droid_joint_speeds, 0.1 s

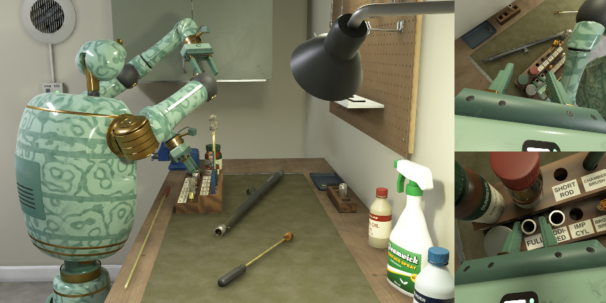R joints 125 -4 -120 102 -120 103 -63, 457 -36 961, 37 -43 -82, -75 -66 0, 32. L joints 123 6 -63 40 -105 125 90, 545 -5 1321, -7 -66 -75, -99 14 -2, 61. Torso joints 287. Base. Camera -645 -1377 1397, 67 71 -20, 73 -69 -1

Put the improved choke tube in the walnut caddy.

[0.00, 0.00, 0.00, 0.00, 0.00, 0.00, 0.00, 0.71, 0.00, 0.00, 0.00, 0.00, 0.00, 0.00, 0.00, 0.45, 0.000, 0.000, 0.000, 0.00]
